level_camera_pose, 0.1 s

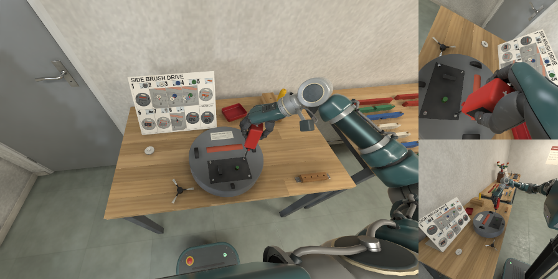R 156 451 348, -4 100 -1, -97 -4 23, 36, tips 17 22 124, 22 73 126, 4 73 126, -12 61 121, -27 65 109. Base. Camera 1492, 0 81 59, 100 0 0
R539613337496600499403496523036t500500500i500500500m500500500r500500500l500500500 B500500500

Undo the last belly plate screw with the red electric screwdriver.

R539613337496600499403496523021t501532490i498480494m500487496r500501500
